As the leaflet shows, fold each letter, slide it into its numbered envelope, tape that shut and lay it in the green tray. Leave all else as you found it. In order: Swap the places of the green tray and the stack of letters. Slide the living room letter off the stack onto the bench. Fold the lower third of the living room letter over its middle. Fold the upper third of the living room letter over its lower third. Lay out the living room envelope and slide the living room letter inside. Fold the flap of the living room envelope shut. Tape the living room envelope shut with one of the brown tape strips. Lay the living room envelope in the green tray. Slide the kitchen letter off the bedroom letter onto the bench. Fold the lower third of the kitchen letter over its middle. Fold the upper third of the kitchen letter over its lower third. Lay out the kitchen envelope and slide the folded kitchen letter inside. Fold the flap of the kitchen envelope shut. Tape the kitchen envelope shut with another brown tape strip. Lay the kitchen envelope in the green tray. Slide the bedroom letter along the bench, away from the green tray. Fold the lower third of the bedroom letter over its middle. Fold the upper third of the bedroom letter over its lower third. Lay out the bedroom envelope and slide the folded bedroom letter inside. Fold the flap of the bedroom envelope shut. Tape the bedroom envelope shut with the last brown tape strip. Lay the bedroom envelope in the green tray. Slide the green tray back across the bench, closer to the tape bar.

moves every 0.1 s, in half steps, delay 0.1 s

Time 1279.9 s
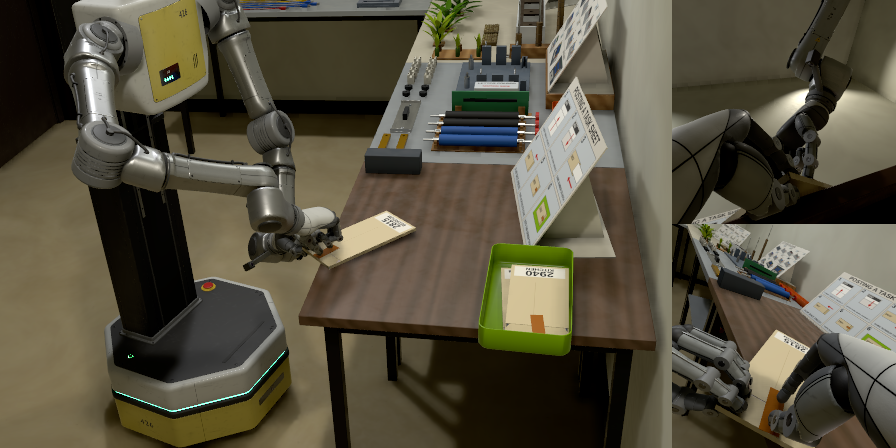C529 R473743652512596525580476554002t516538634i517566635m507547580r489543571e375657608 L465748662567506426496600505004t517461634i525442635m507441635r489441632e437720769

Rt499496501 Lt501488496
Lt501488496
R500506504t499495501 Lt501488496r500504498
R501486503 Lt501488496
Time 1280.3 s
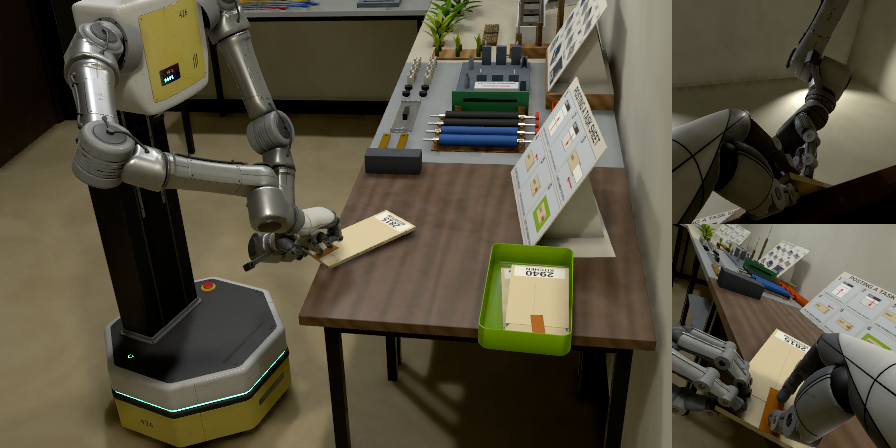C529 R473743652512596525581476554002t516538634i517566635m507547580r489543571e375656608 L465748662567506426496600505004t517461634i525442635m506441635r489441632e437720769

R502462497498500499500t499495501 Lt501488496
R508438472497500498500t500498500e489466491 Lt501487496r500503499
R515428446493498496500t500501500e491468492 Lt501487496
R523428427493498493500t500502500 Lt501487496
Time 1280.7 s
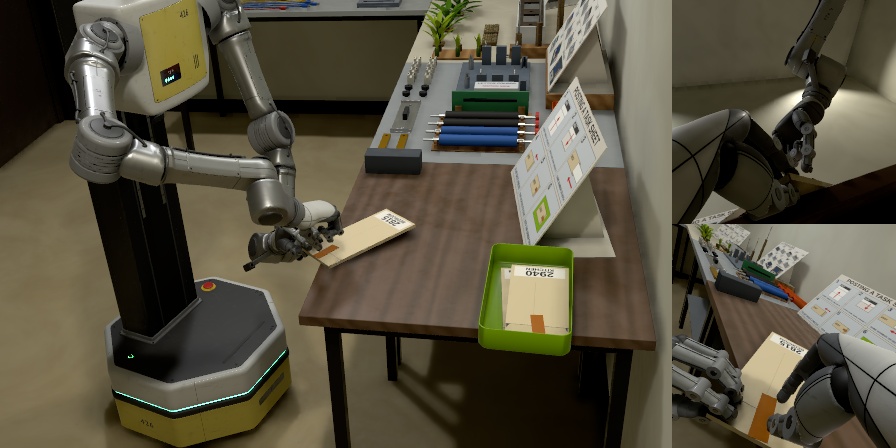C529 R474736649512596524580476554007t516533635i517566635m507547580r489543571e374652607 L465748662567507426496600505004t517462634i525442635m506441635r489441632e437720769

R526430422493498493500 Lt501487496
R525430416492498495500 Lt501487496
R524432421492498495500t500501500 Lt501487496i498508497
R521440433492500495500 Lt501487496
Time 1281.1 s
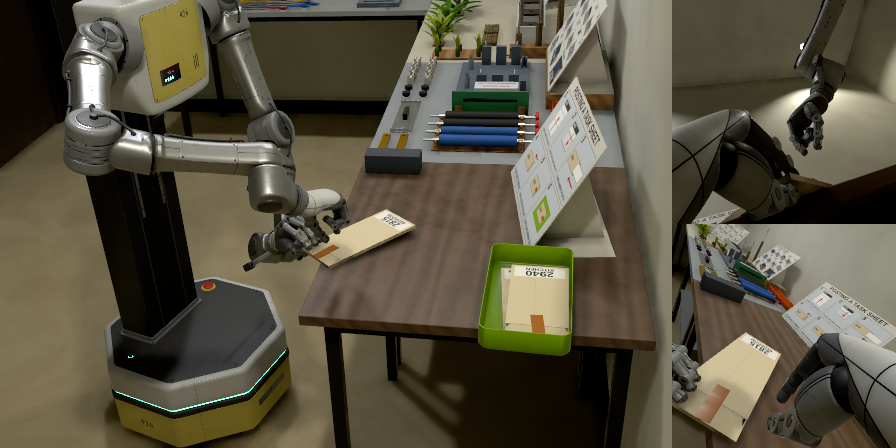C529 R479724635516597520579476557005t516535635i517566635m507547580r489543571e371648606 L465748661567507426496600505004t517462634i525442635m506441635r489440632e437720769

R517452447493500496500e516484501 Lt501487496
R509472470 Lt501488496
Lt501488496
Lt500488496
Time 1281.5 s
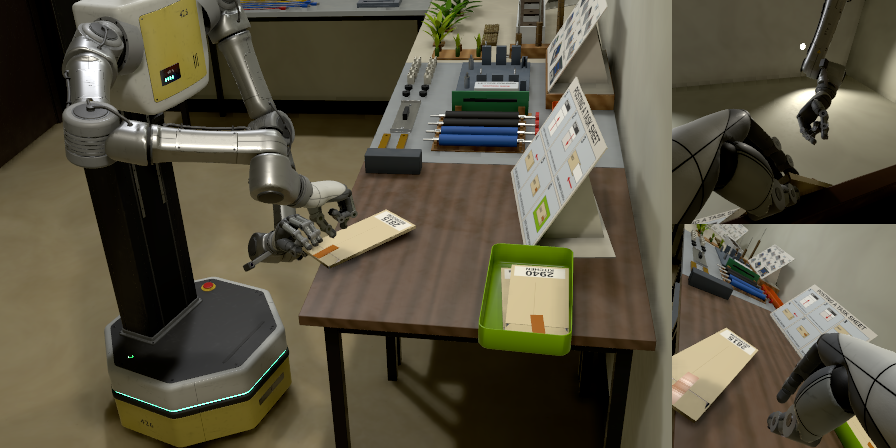C529 R483713621519597515578476558004t516535635i517566635m507547580r489543571e373644606 L465748662567507426496600505004t517462634i525442635m506441635r489440632e437720769

Lt500487496
Lt500487496
Lt500488496
Lt500488496
Lt500488496
Lt500488496
Lt500488496
Lt500488496
Lt500488496
L501486503t500488496
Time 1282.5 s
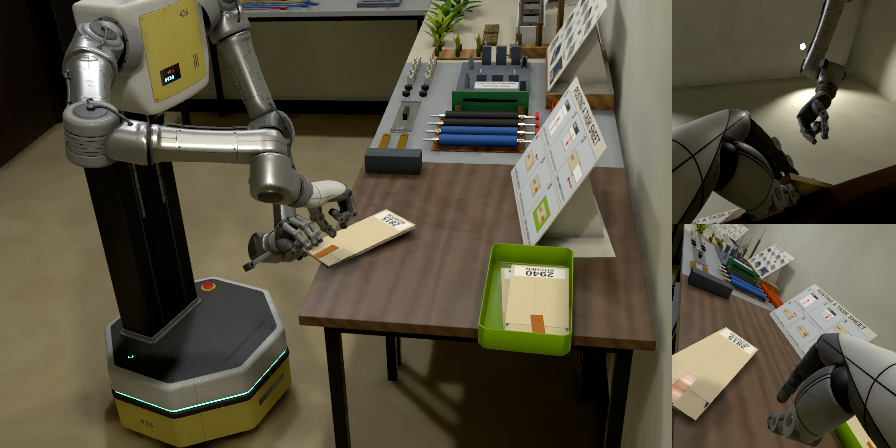C529 R483712620519597515578476558004t516536635i517566635m507547580r489543571e373644606 L465748662567507426496600505004t517462634i525442635m506441635r489440632e437720769

L501468503t500488496e527498517
L502448501501500503500t500488496i498509496m500501500e539494527
L500434500506500506500t500488496
L504420498512500510500t500488496
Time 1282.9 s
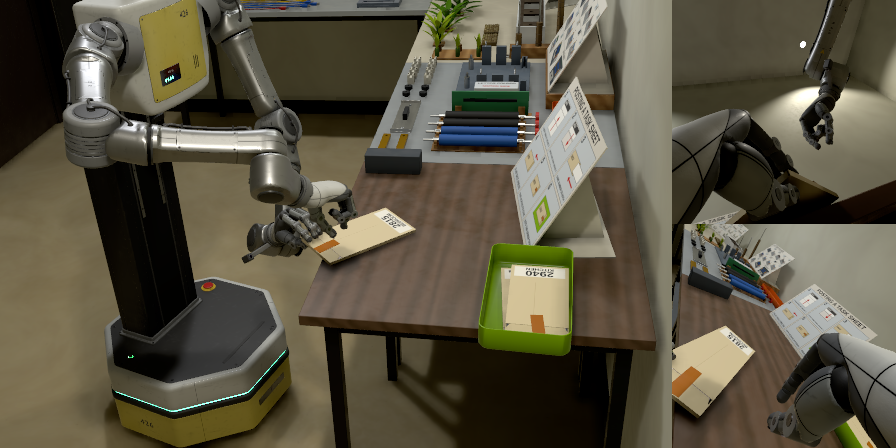C529 R483712620519597515578476558004t516536635i517566635m507547580r489543571e373644606 L465743661567508426494600505003t517461634i525442636m506441635r489442631e442720773

L507408493520500517500t500488496
L512400489525500523500t500488496
L512396489527502524500t499489496
L512396489527502524500t499489496e497504512
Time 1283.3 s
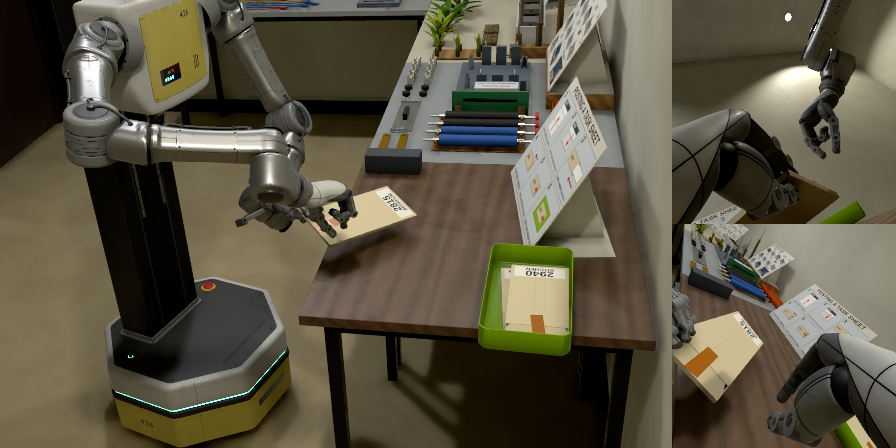C529 R483712620519597515578476558004t516536635i517566635m507547580r489543571e373644606 L467726659565527429482596520003t517461634i524442635m506441636r489442631e449720783

L513396487527500524500t499489496e489504488
L512406489525500523500t499489497e488500471
L508422491520500520500t499489497e495494463
L506448494513500513500t499489497e499490468
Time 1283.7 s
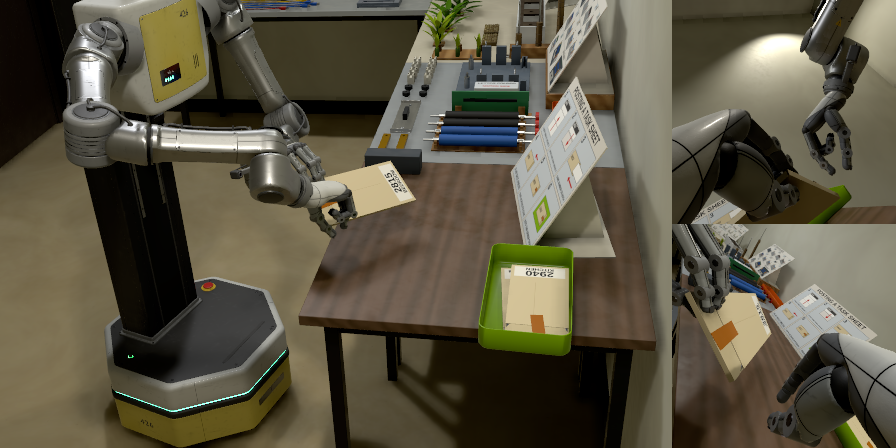C529 R483712620519597515578476558004t516536635i517566635m507547580r489543571e373644606 L469704656556554437464584540004t517461634i524442635m506441636r489442631e447721783

L503476499t499488496
Lt499488496
L499498502t499488496
L499498502t499489496i499510496
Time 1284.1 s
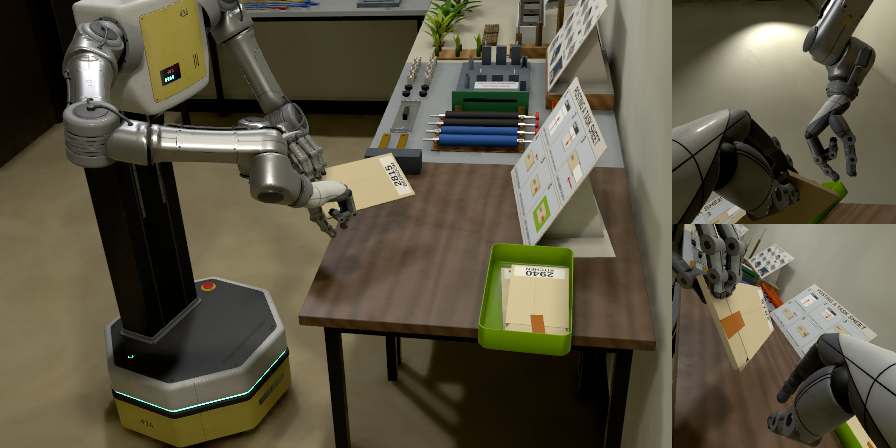C529 R483712620519597515578476558004t516536635i517566635m507547580r489543571e373644606 L470700656554559439461581544003t517461634i524442635m506441636r489442631e447720780

Lt499489496 B501498499
Lt499489497 B506493498
Lt499488497 B512486497
Lt499488497 B519479495
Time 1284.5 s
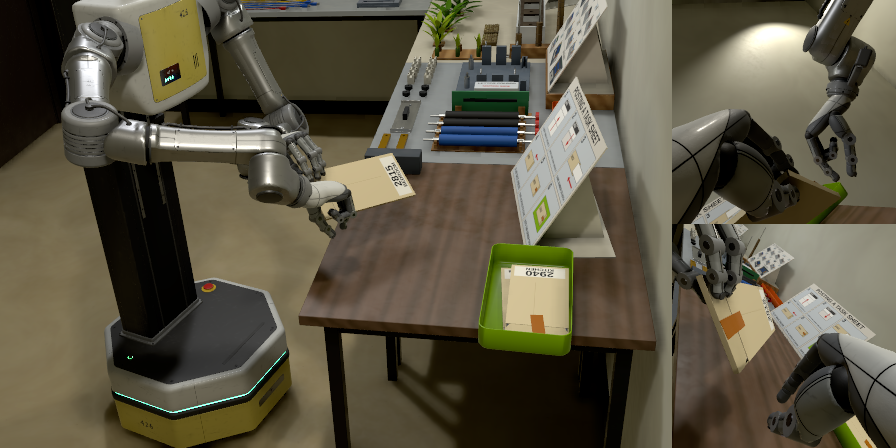C529 R483712619519597514578476558004t516536635i517566635m507547580r489543571e372644604 L470700655554558439461581543004t517462634i525442635m506441636r489442631e447720778

R501502498 Lt499488496 B525472492
Lt499488496 B531465490
Lt499488496 B535459489
Lt499488496 B539455488
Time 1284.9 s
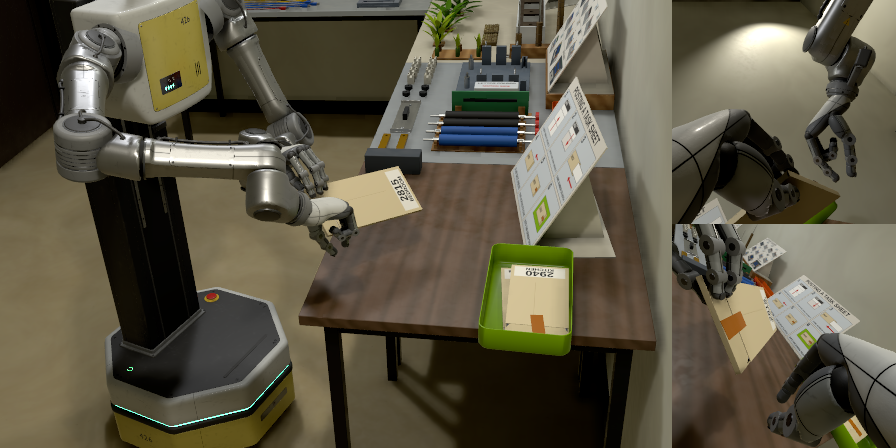C529 R484712599519597514579476556004t516536635i517566635m507547580r489543571e373645590 L471700634552559438462581544003t517462634i525443635m506441636r489441631e451719761

Lt499488496 B543451487
Lt499488496 B545448487
Lt499489496 B547446486
Lt499489496 B547445485
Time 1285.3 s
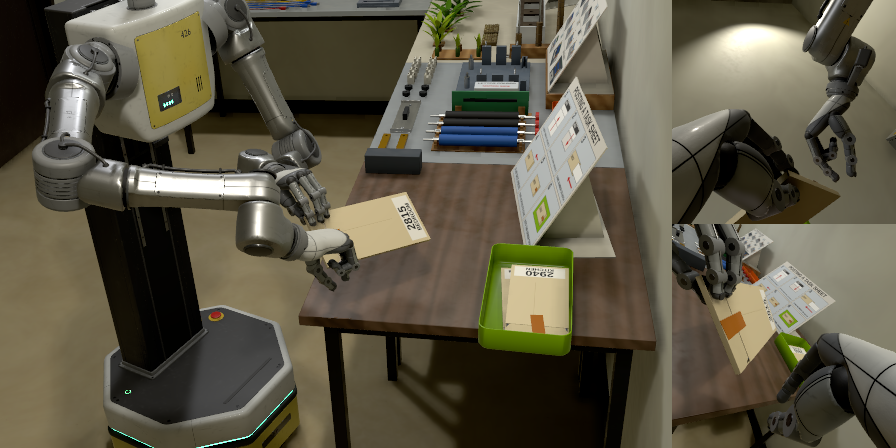C529 R483712567520597514581476553004t516536635i517566635m507547580r489543571e372644564 L472700603550559436464581546003t517462634i525443635m506441636r489441631e456719732

Lt499488496 B546446485
Lt499488497 B545448486
Lt498488497 B543451487
Lt498488497 B540454488
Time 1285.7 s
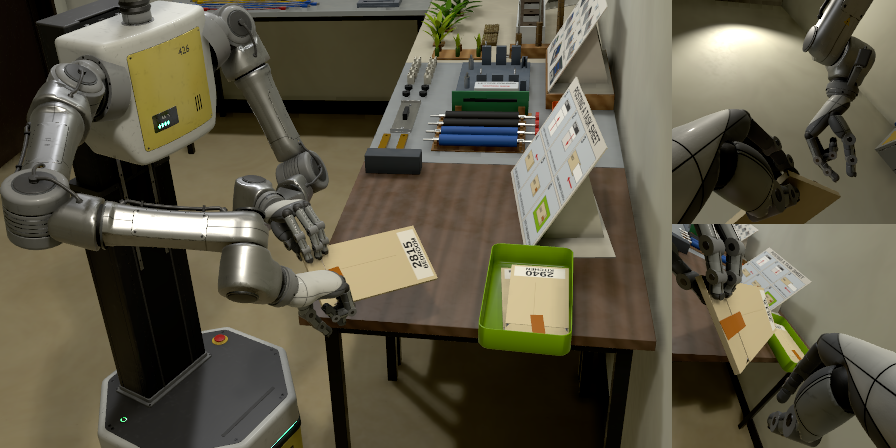C529 R481712533521597513583476550004t516536635i517566635m507547580r489543571e370644534 L471700570547559434466581547004t517462634i525443635m506441636r489441631e461720699

Lt498488496 B536459489
Lt498488496 B531465491
Lt498488496 B526471492
Lt498489496 B520477494
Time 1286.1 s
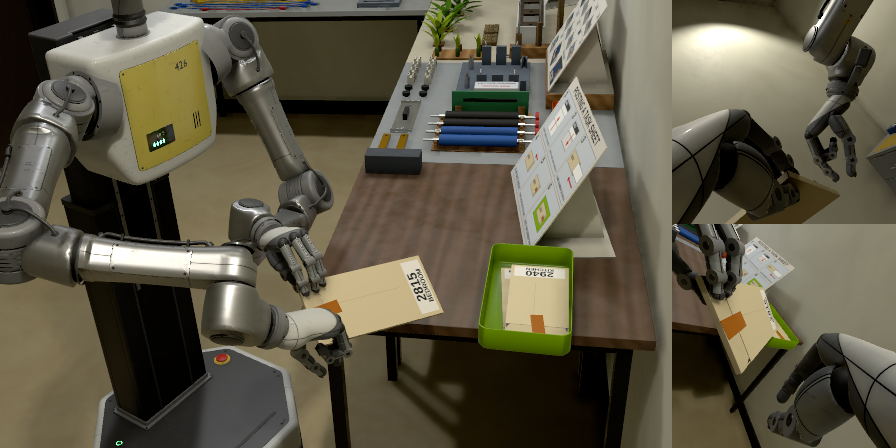C529 R479713511521597512585476547004t516536635i517566635m507547580r489543571e367644511 L470700547545559433467581549003t517462634i525443635m506441636r489441631e464720674

Lt498489496 B513485496
Lt498489496 B506493498
Lt498488496
Lt498488497
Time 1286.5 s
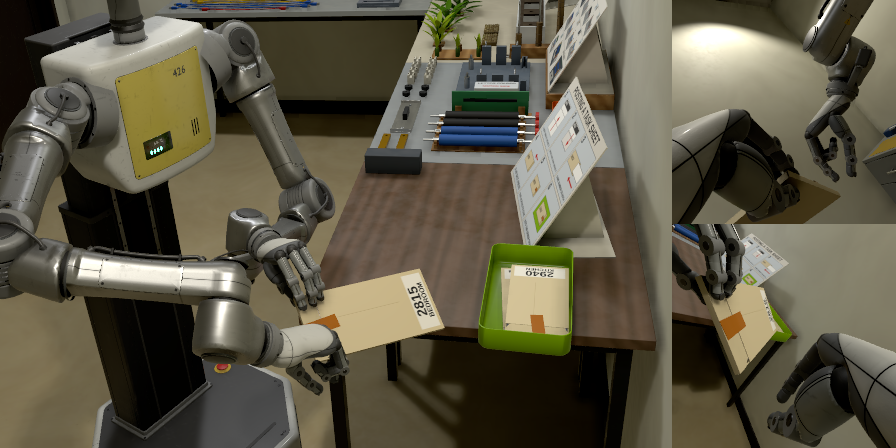C529 R478713500521597512585476546004t516536635i517566635m507547580r489543571e366644502 L470700537544559432468581549004t517462634i525443635m506441636r489441631e465720663

Lt498488497
Lt498488497
Lt498488496
Lt498488496
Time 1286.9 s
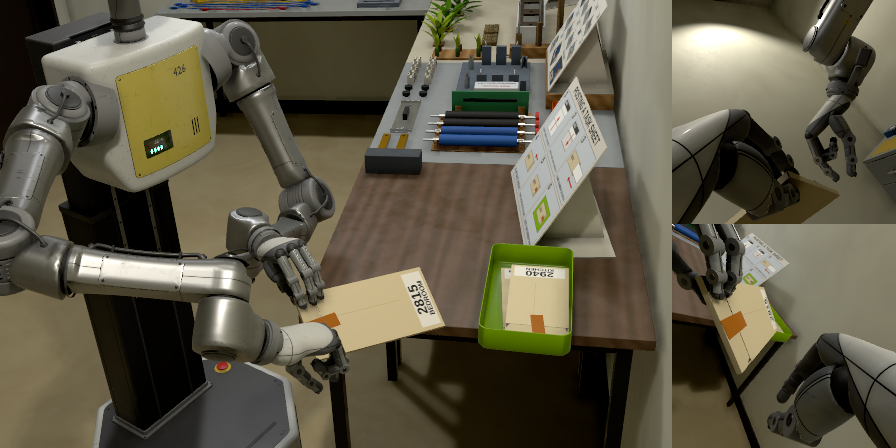C529 R478712501521597512585476546004t516536635i517566635m507547580r489543571e366644502 L470700537544559432468581549004t516462634i525443635m506441636r489441631e465720663

Lt498488496
Lt498489496
Lt498489496
Lt498488496
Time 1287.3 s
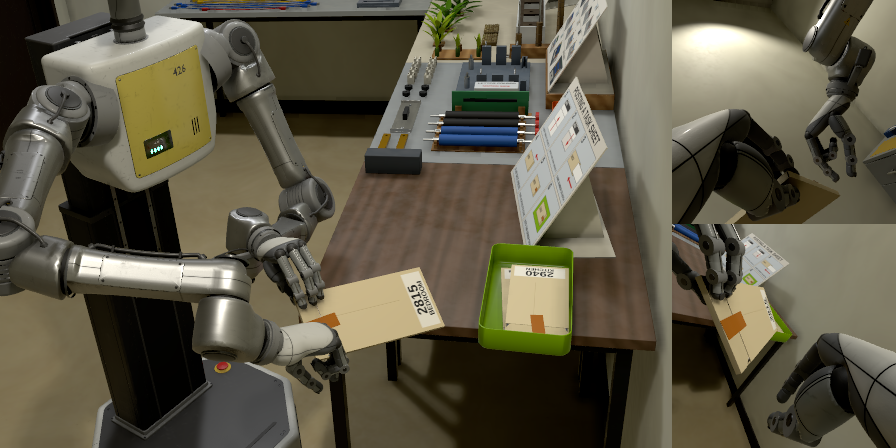C529 R478712501521597512585476546004t516536635i517566635m507547580r489543571e366644502 L470700538544559432468581549004t517462634i525443635m506441636r489441631e465720663

L505498508500498500500t498488496
L522502521502488501500t498488496
L540506537504478500500t498488496
L559510552506468499500t498489496e489510514
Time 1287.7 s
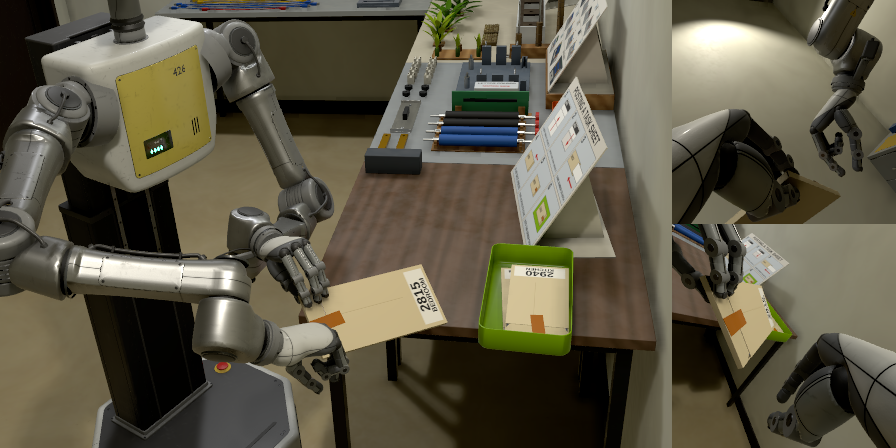C529 R478712501521597512585476546004t516536635i517566635m507547580r489543571e366644502 L473701540548559435464580548004t517462634i525443635m506441636r489441631e464720664

L574514563507460500500t498489497e489510514
L580514568509456501500t498489497e488508511
L582514569509456501500t499488497e487506509
L584514570507456500500t499488496e490504505
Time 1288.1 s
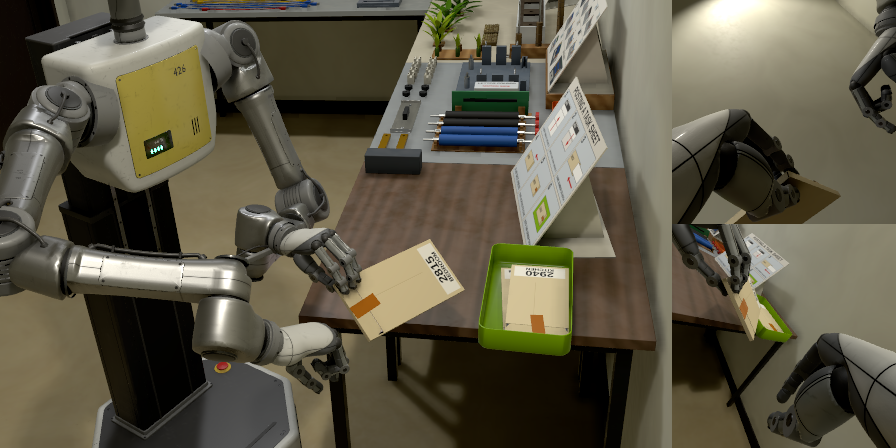C529 R478712501521597512585476546004t516536635i517566635m507547580r489543571e366644502 L489704553563563454452578540004t516462634i525443635m506441636r489441631e462722668

L584516570507456500500t499488496e493504500
L586516569509454501500t499488496e499500494
L591514562509456501500t498488496e508494488
L600512552509462501500t498488496e519488486
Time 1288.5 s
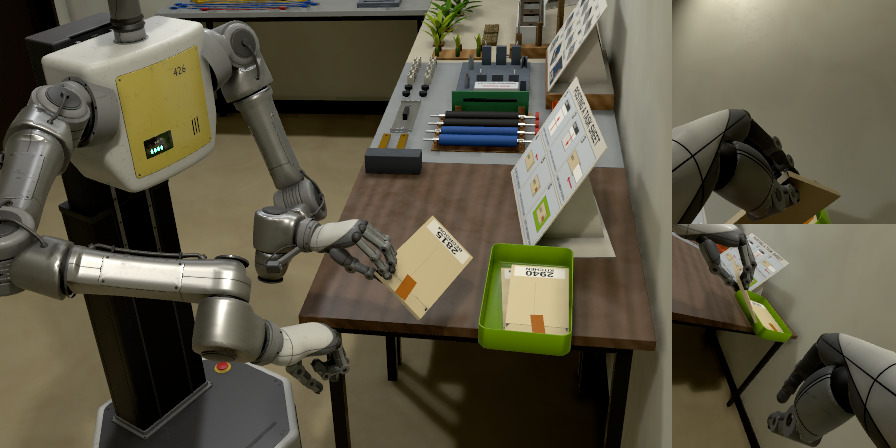C529 R478712501521597512585476546004t516536635i517566635m507547580r489543571e366644502 L507707568573565478441576528004t517462634i525443635m506441636r489441631e461723669

L607512537507468500500t499488496e529482480
L612510521504474500500t499488496e540476478
L613506505503482499500t499488496
L612502491t499488496
